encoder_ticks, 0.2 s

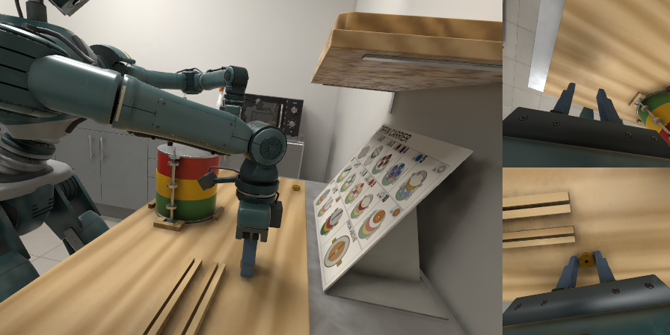R joints 89 23 -105 57 -82 77 -155, 600 -184 847, 0 1 -100, -14 99 1, 32. L joints 94 63 -87 107 93 -96 -126, 435 302 963, 0 0 -100, 17 -99 0, 41. Torso joints 353. Base. Camera 650 -600 1127, -14 96 -26, 98 18 11
3065,2304,853,2693,1119,2919,289,32,3118,2765,1057,3270,3111,959,619,41,353,0,0,2048

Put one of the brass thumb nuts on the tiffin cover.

3065,2304,853,2694,1119,2920,289,0,3118,2765,1057,3270,3111,959,619,41,353,0,0,2048
